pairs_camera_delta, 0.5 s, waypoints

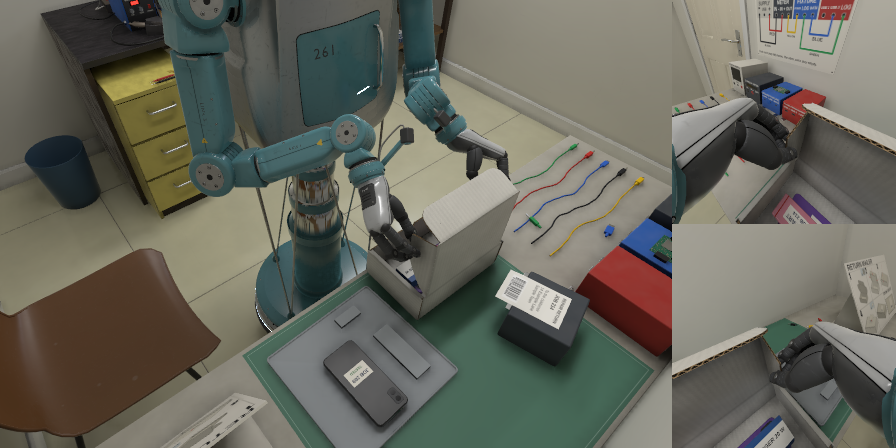R 134 40 768, 67 66 34, -35 68 -64, 6, tips 16 36 125, 22 59 126, 4 56 125. L 298 -53 856, 8 100 3, -99 9 -8, 6, tips 15 -37 124, 21 -58 125, 4 -57 125. Base. Camera 749, 0 -68 -73

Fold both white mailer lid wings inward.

R: position x=+14 y=-12 z=+11 rotation rx=+0.2 ry=-0.5 rz=-0.4 grip=+23 thumb thumb_x=-1 thumb_y=-11 thumb_z=-1 index index_x=-1 index_y=+13 index_z=-2 middle middle_x=+0 middle_y=+11 middle_z=+0 | L: position x=-18 y=+7 z=-7 rotation rx=+0.1 ry=+0.5 rz=+0.6 grip=+23 thumb thumb_x=+0 thumb_y=+11 thumb_z=+1 index index_x=+1 index_y=-13 index_z=-1 middle middle_x=+0 middle_y=-10 middle_z=+0 | base forward=+0 left=+0 turn_left=+0.0
